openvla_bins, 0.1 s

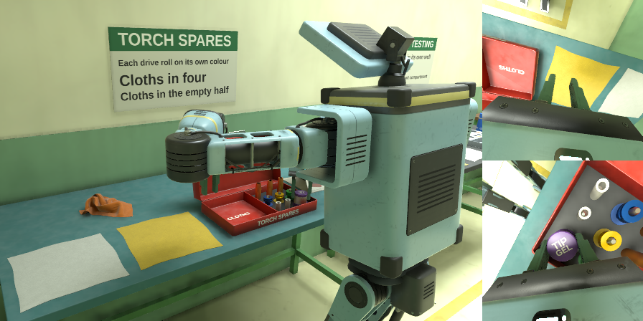R 233 139 1497, -10 99 -1, -98 -10 15, 50. L -97 90 1184, -5 94 33, -80 16 -58, 28. Base. Camera 665, 4 -95 -32

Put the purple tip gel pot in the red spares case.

128 129 128 128 128 128 97 128 128 128 128 128 128 65 128 128 128
